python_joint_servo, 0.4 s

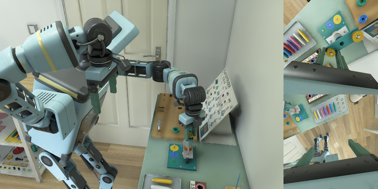R joints 22 141 38 100 149 -103 37, 328 -281 509, 0 0 -100, 0 -100 0, 110. L joints 116 2 -86 59 -90 95 -164, 580 -4 191, 0 0 -100, 65 76 0, 33. Torso joints 438. Base. Camera 633 -846 904, -27 81 -52, 95 30 -2
right.servo_j([0.381, 2.467, 0.665, 1.751, 2.598, -1.794, 0.643])
right.gripper.move(0.110)
left.servo_j([2.024, 0.039, -1.503, 1.028, -1.564, 1.660, -2.858])
left.gripper.move(0.033)
torso.move(0.438)
base.move(0.000, 0.000, 0.000)

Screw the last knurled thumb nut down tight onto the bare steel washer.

left.servo_j([2.024, 0.039, -1.502, 1.026, -1.563, 1.660, -2.076])
